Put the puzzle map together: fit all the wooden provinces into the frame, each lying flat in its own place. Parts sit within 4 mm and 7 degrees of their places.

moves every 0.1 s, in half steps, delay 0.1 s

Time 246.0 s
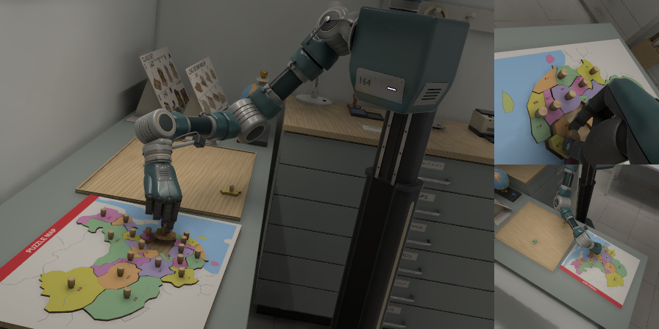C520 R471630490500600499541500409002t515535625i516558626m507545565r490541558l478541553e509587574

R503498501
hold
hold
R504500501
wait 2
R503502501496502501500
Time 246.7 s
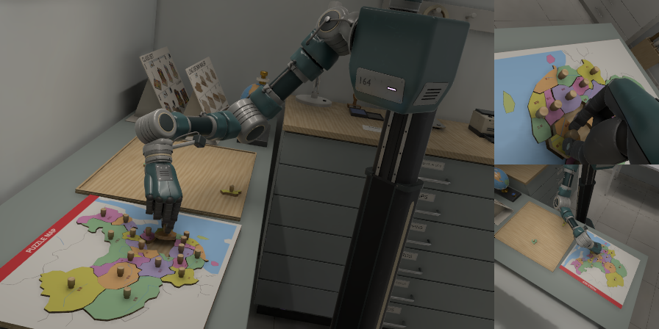C520 R471630490500600499541500409002t515535625i516558626m507545565r490541558l478541553e509587574

R503506501492504502500
R503510501
R502508499
R503506497
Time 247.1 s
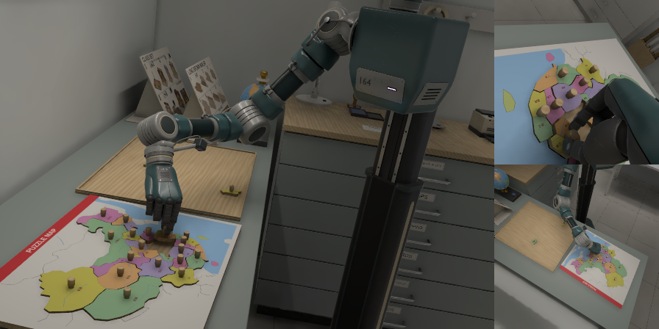C520 R471632490499600496540497408002t515535625i516558626m507545565r490541558l478541553e511588576

R506504498
R505502503t502509497r500501499
R504502505
R501502502
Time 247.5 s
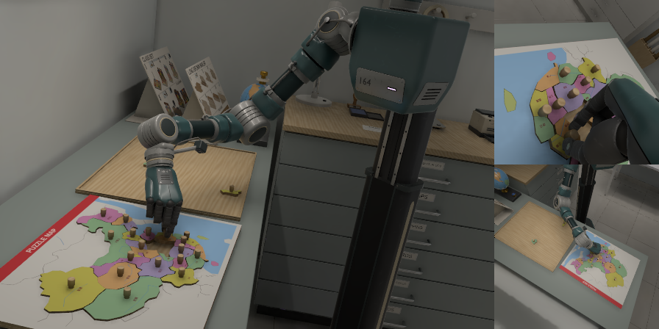C520 R471633491499600496540497408001t515535624i516558626m507545565r490542557l478541552e511588576

R502504499
R502506499
R503506501500498500500
hold
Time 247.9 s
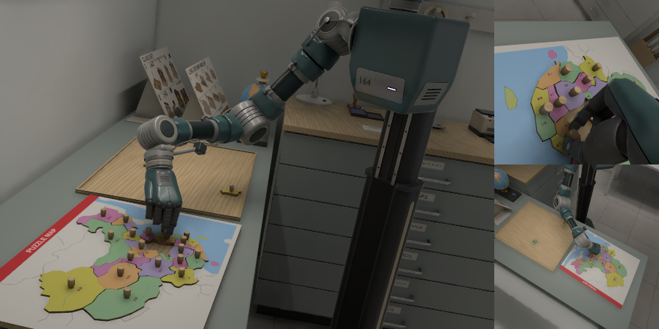C520 R471634490499600496540497408001t515535624i516558626m507545565r490542557l478541552e511588575

hold
R504498499t502506499i501493498
Rt500502499i500498499
Rt500499500i500501500
R503496501i500501500
R503488501t500498500i500502500
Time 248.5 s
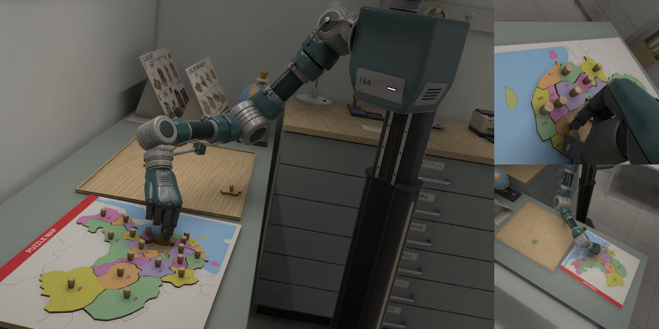C520 R471634490499600496541497409003t515534624i516559626m507545565r490542557l478541552e511588575

R502480499t500498500i499502500
R502466499t500495500i499506500m500500501r500499501l500500501
R503458501t500496500m500500502r500500502l500500503
R507460510i500503499m500497505r500497504
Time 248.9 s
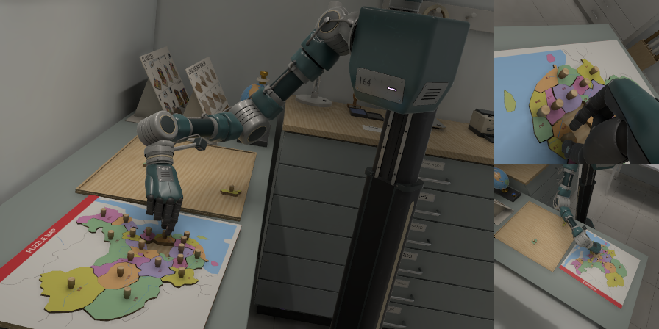C520 R471629491499600496541497409009t515530624i515563626m507545565r490542558l478541553e510587576

R514472525500498500500m500498505r500499506l501498505
R524486551500494500500m499500503l501498503
R533494573502490499500m499500502r500501503l500499503
R541498590502490499500m500500502r500500502
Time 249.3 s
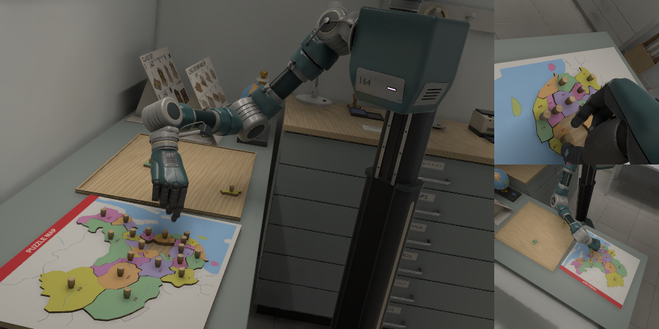C520 R475624499499600496543497410010t515529624i515565625m506543570r490540564l479539558e511587587

R546500599502488499500m500500502e534498588
R549500602502486499500m500500502
R547500603502488499500r500500501l501500501
R547500603502488499500m500501502
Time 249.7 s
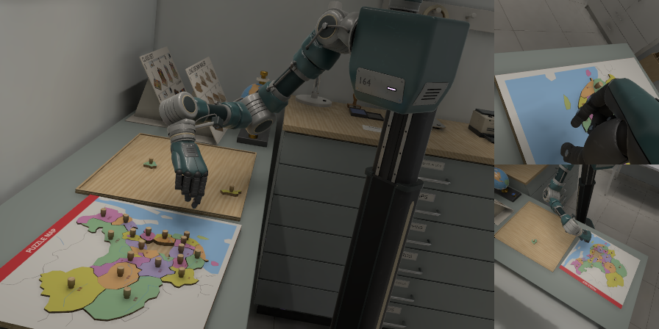C520 R484624520499600497551498414010t515529624i515565625m506543573r490540565l478539559e519585607

R547500603502488499500
R547500603502486499500e546464586
R547500603502486499500e550460581
R549500602501488497500e554456578
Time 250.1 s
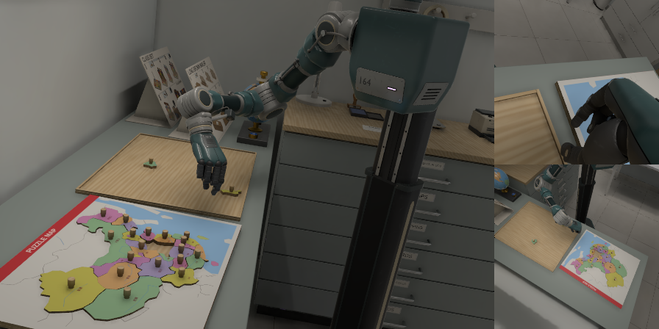C520 R494624543499600497559498419011t515529624i515565625m506543574r490540566l479539560e529577626

R548500600503488497500e556454571
R543504591504488499500e553460557
R535508577502490499500
R525514553502494499500
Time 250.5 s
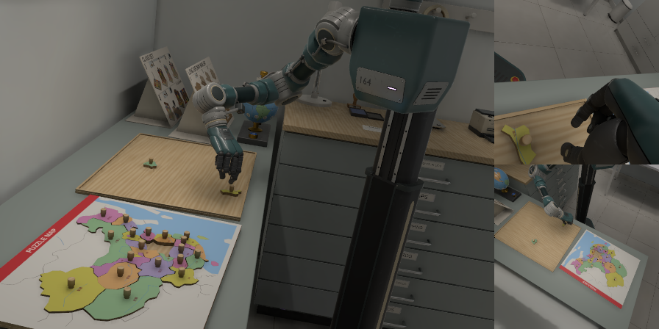C520 R503625564500600498566499425011t515529624i515565625m506544574r490540566l479539560e541569639

R516516531502496499500
R508510512
hold
hold
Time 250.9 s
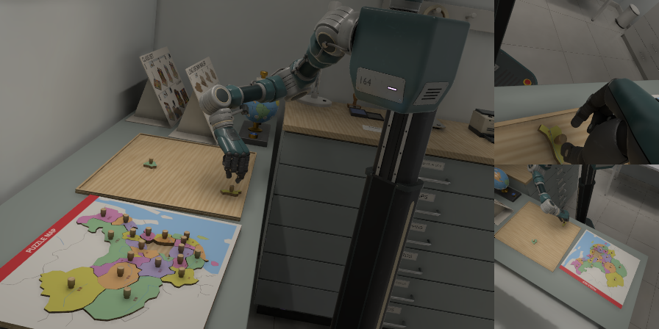C520 R506627570500600499568499426011t515529624i515565625m506544574r490540566l479539560e544568640

hold
hold
hold
R499502498
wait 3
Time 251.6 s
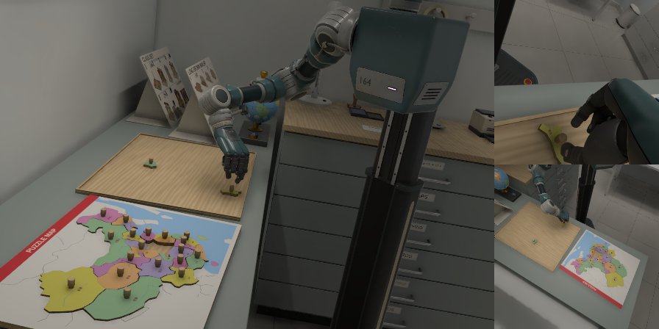C520 R506627570500600499568499426011t515529624i515565625m506544574r490540566l479539560e544568640

R503508497
R503520497
R501528497
R500530500t500503500i500498500
R502522499t500505500i500496500
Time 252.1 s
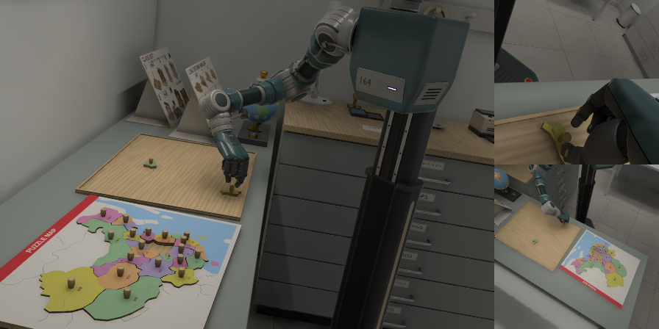C520 R506632569500600499568499426011t515529624i515565625m506544574r490540566l479539560e544569639

R502512499t500505500
Rt500505500i500496500
Rt500504500i500496500
Rt500505500i500496500
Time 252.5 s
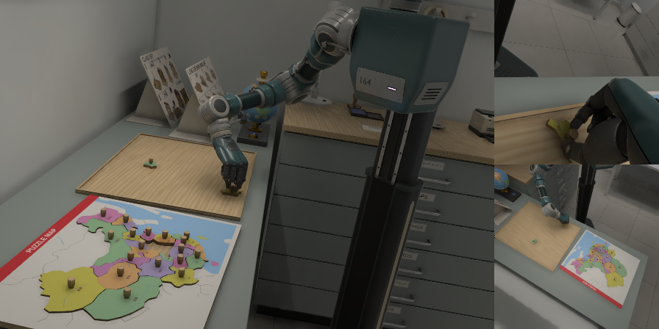C520 R506634569500600499568499426003t515534625i515561625m506544574r490540566l479539560e544570639

Rt500502499i500498499
Rt501506498i501495498m500500498r500500498l500500498
Rt501507497i501494497m500500497r500500497
R501500497i501493498m500500497l500500497
Rm500500497r500500497
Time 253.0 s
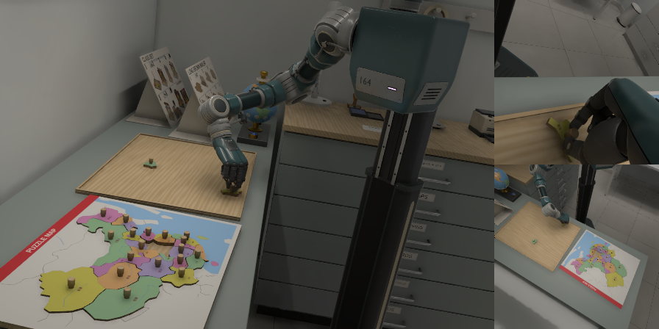C520 R506634569500600499568499426001t515536624i516560625m506544572r490540564l479539558e544570639

Rm500500497r500500497l501500498
Rm500500497r500500497l501501498
hold
R502498499m500500497r500500497l500500498
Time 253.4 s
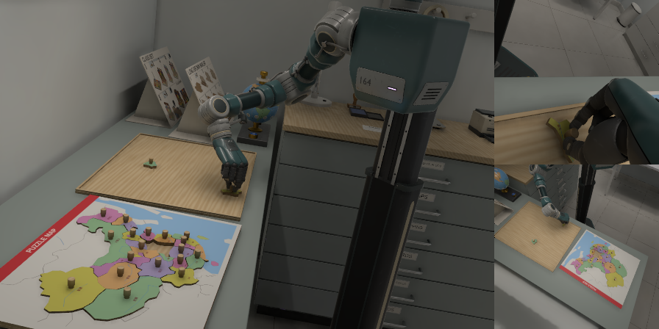C520 R506634569500600499568499426001t515536624i516559625m507544568r491540561l479540555e544570639

R502490499
R502480499m500500497r499501498l500500498
R501466497
R501456496
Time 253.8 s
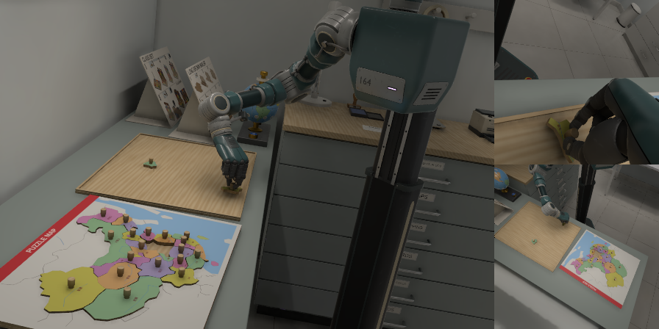C520 R506630569500600499568499426001t515536624i516559625m507544565r490541558l479540553e544569640

R497458484502508499500
R490468469502518499500r500502499l500501499
R480482441500532500500
R472494417500546500500
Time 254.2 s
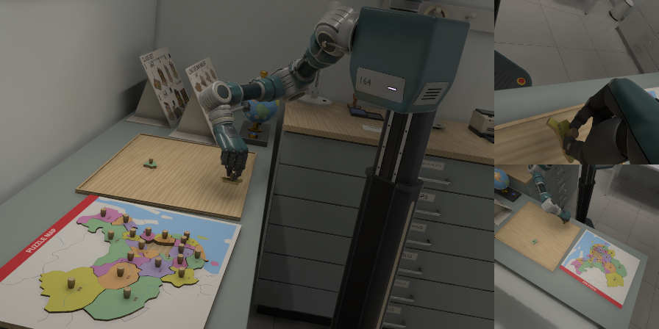C520 R503623563500600500557499418001t515536624i516559625m507544565r490542557l478541552e542570638

R465500396500558500500e492556448
R460502385501566502500e494566435
R460500378501570502500e494568422
R460500378499570503500e497570411
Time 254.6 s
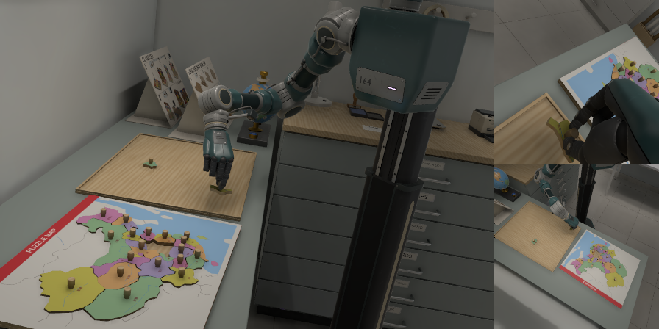C520 R495624539501600500514500401001t515536624i516559625m507544565r490543557l478541552e539583625

R460500378499568503500e501570395
R460500380501568502500e504568379
R460500380501570502500e508560365
R460500380501570502500e513550355
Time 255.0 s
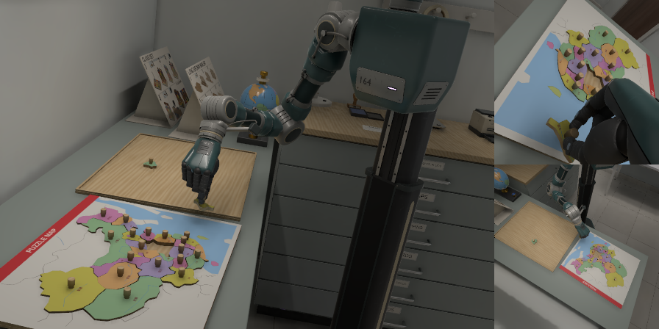C520 R486623513501600500464501407001t515536624i516559625m507544565r490543557l478541552e540597599

R460500380501568502500e507534353
R463500382501568502500e478510377
R467498393501562504500e452492406
R470500411501552504500e445482425
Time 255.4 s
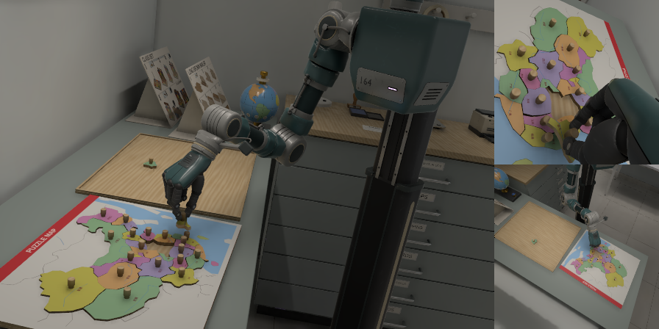C520 R477623488501600500425501434001t515536624i516559625m507544565r490543557l478541552e535600572

R479504440501536502500e455482451
R489510464501522502500e468486477
R498520486e475490500
R501528497e488496510
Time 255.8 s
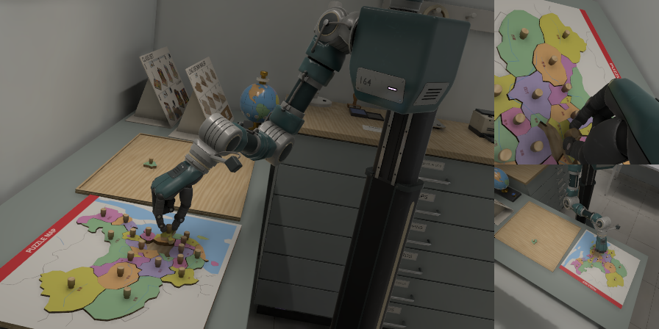C520 R474626479500600501414501449001t515536624i516559625m507544565r490543557l478541552e527597566

R503526501e500500506
R504520499e503502503
R504510499
hold
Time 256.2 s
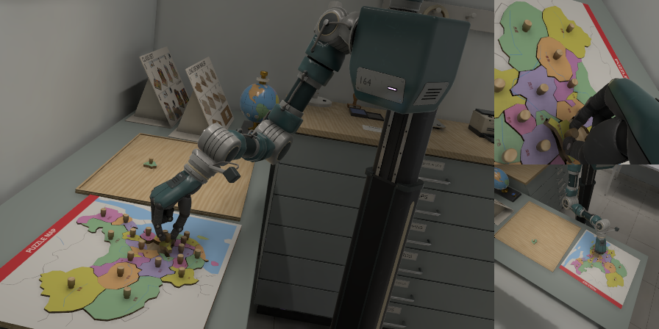C520 R474630479500600501414500449001t515536624i516559625m507544565r490543557l478541552e528597567

hold
hold
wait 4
R504502499498504507500
R503506497498506513500
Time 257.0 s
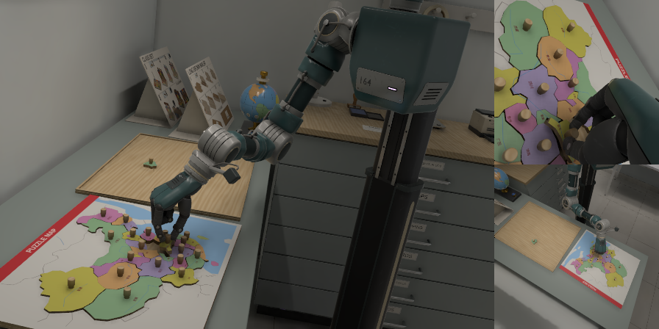C520 R474631479498600500413499450001t515536624i516559625m507544565r490543557l478541552e528598567

R504508499499504511500
R500508500
R500506500
R503504497
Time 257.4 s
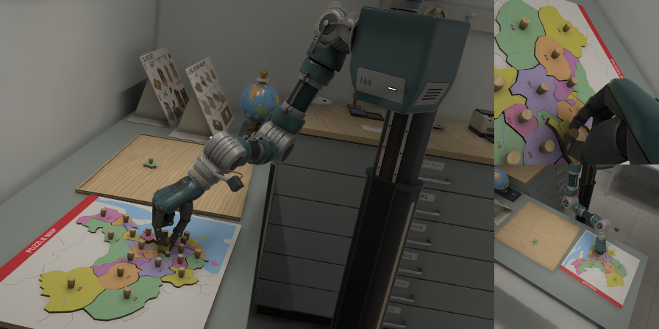C520 R473633479494600500413495452001t515536624i516559625m507544565r490543557l478541552e530598568

R506502498
R505502503
R503502501
R500504500
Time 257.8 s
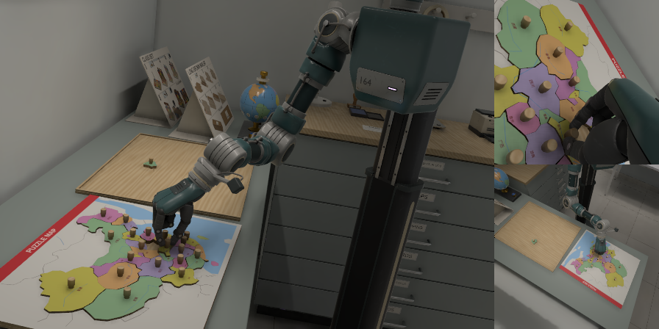C520 R474633479494600500413494452001t515536624i516559625m507544565r490543557l478541552e530598568

R501504497
R504504499500498500500
hold
hold
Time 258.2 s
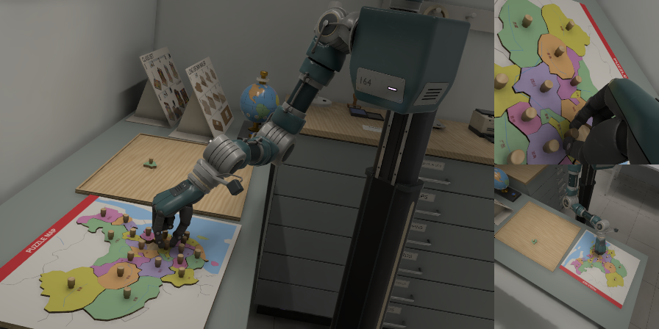C520 R474634479494600500413494451001t515536624i516559625m507544565r490543557l478541552e530598568

hold
Rt500503499i500497499
R502498499t500499500i500499500
Ri500501500
R502496499t500499500i500502500
R502490499t500498500i500503500
R502480499t500497500
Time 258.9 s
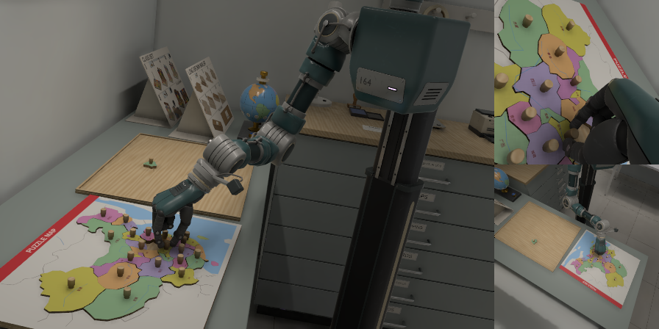C520 R474633479494600500413495451004t515534624i516562625m507544565r490543557l478541552e530598568

R502466499t500497500m500500502r500499502l500499501
R501456502500502500500t500497500i499502500r500500503l500500503
R498460513500506500500m500498504r500498506l500499504
R494472529500512500500t500498500m500498505r500500504l500499502
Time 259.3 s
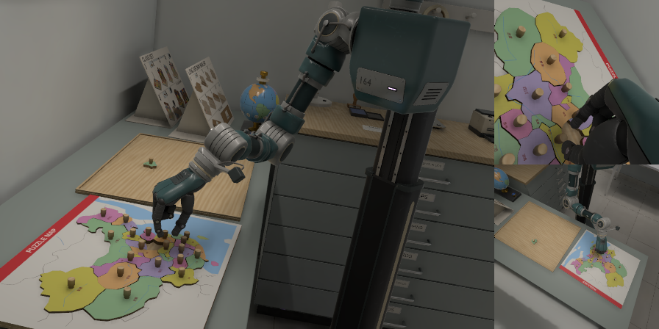C520 R473626480494600499412494453009t515530624i515564625m507543567r490542560l478541555e529598567

R490486555500524500500r500500503l501498503
R483494579498534501500r500500502l501499503
R479500599497542499500m500500502l501499503
R474500611497548499500r500500502e519506548
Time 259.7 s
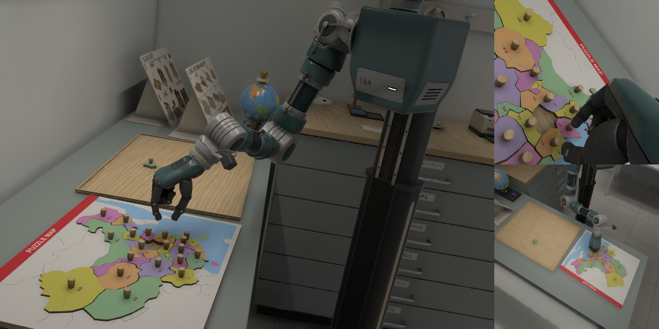C520 R469624496495600499403495475009t515529624i515565625m507542571r490541564l479539558e533599574

R473500613498550501500m500501502r500499501l500500501
R471500614500550500500r500499501
R473500615499550498500m499501501r500499501
R473500615499548498500m499501501
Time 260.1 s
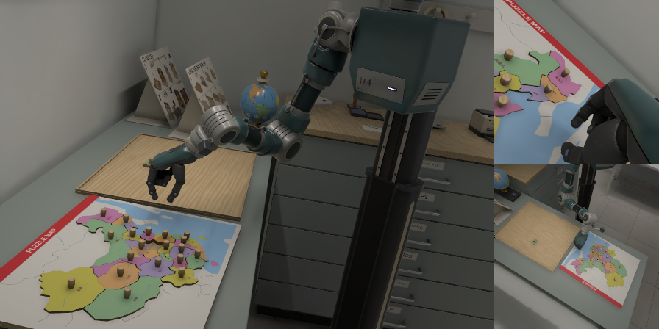C520 R463624521496600499401496512010t515529624i515565625m507543573r490540566l479539559e537600583

R473500613500548500500e511498530
R473498613500550500500m500501501e506496525
R473498613500550500500e504498520
R473500613500550500500e500498515
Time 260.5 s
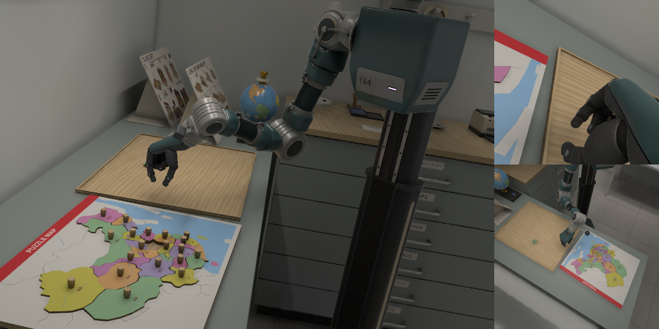C520 R456624546496600500412497547010t515529624i515565625m506543574r490540566l479539559e540600589

R473500613499550498500e495496512
R473498613499550498500e489494512
R473498613500550500500
R473500613502548499500
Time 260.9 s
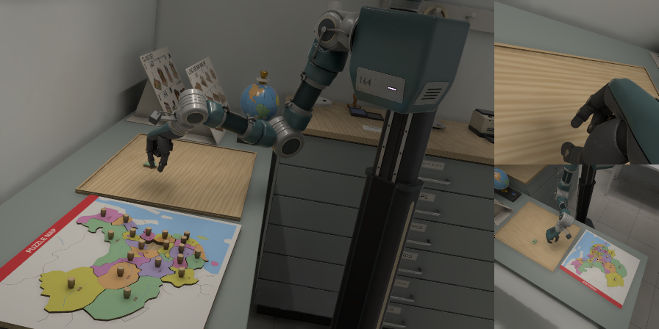C520 R449624570497600499435499576010t515529624i515565625m506544574r490540566l479539559e538599591

R473498613502548499500
R474498611500548500500
R479504599500544500500
R482508583502538499500e466486511
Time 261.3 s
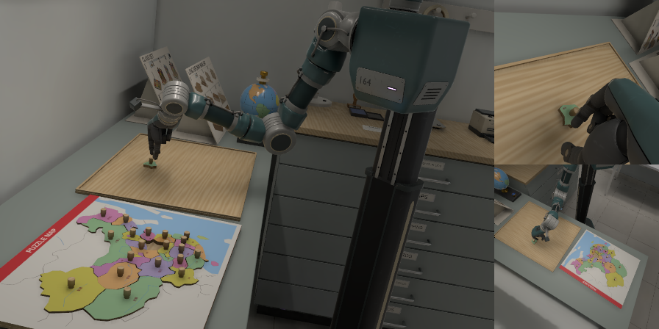C520 R443625594498600500465499594010t515529624i515565625m506544574r490540566l479539559e532597592

R487510559502526499500e474488510
R494512535500514500500
R498508515500506500500
hold
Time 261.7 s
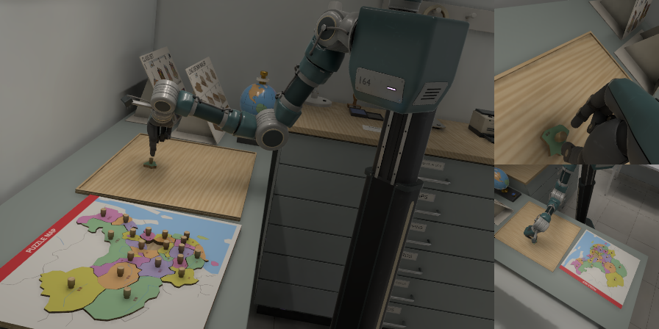C520 R441628603499600500478500598010t515529624i515565625m506544574r490540566l479539559e529595593

hold
hold
R502506499
R503516501
R503524501
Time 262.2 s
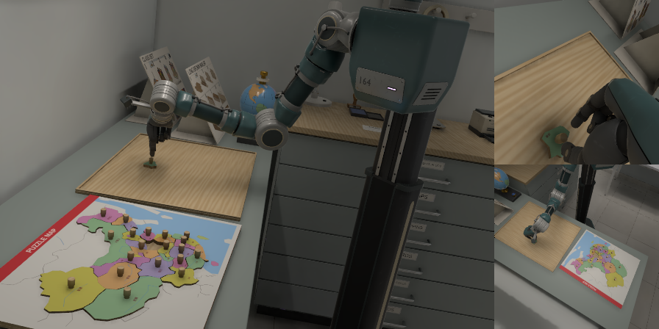C520 R441629603499600500478499598010t515529624i515565625m506544574r490540566l479539559e529595593

R503528501t500502500i500497500
R502522499t500504500i500495500
R502510499
R502502499t500503500i501495500
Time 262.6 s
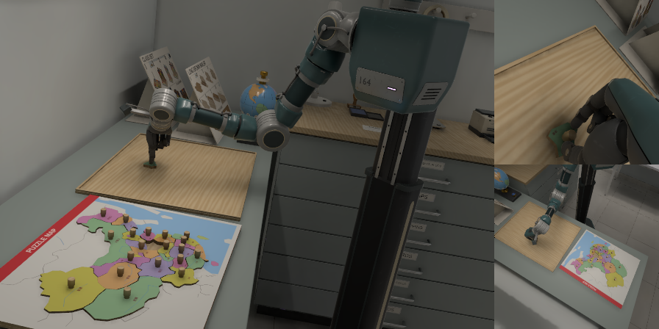C520 R441634604499600500478499598006t515532624i515561626m506544574r490540566l479539559e529596592

Rt500503500i501495500
Rt500503500i501495500
Rt501500500i500498499
Rt501504499i501494498m500500498r500500498l500501499
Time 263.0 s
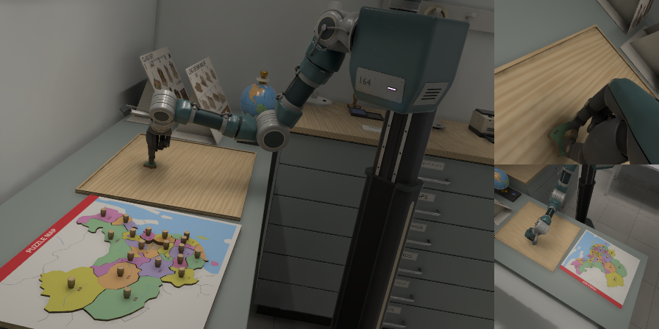C520 R441634604499600501478499598003t515533624i516558626m506544574r490540566l479539559e529596592

R502490499t501506498i501493497m500500497r500500497l501500497
R504478499t500508498i501493498m500500497r500500497l501500497
R502464499m500500497r500500497l501501497
R504456499m500500497r500500497l500500498
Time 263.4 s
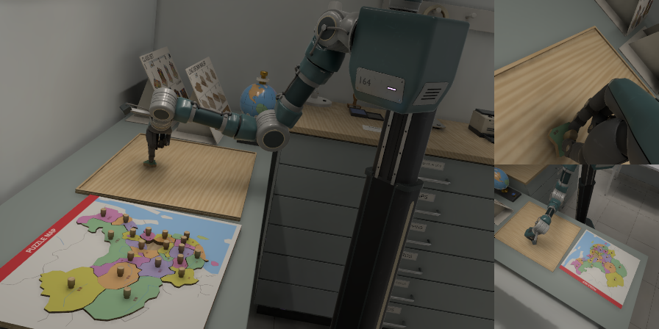C520 R441631603499600500478499598002t515534624i516557625m506544571r490540563l479539556e529596592

R503458491500494500500m500500497r500500497l500500498
R507466477500484500500m500500497r500500497l500500498
R512480458499468498500
R515492441499454498500m500500497r500501498l500501499e527504519
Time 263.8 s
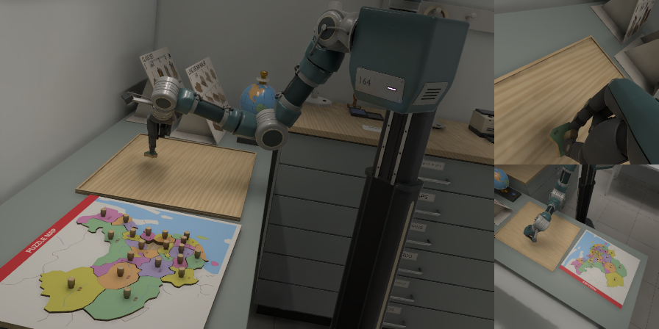C520 R441623600499600501470499595002t515534624i516557626m506544568r490540559l479540554e530596593

R517498426498444501500e532504523
R518500417498438501500e532504523
R521500414499436498500m500500499r499501499l500501499e528502523
R519500414499436498500e520498525
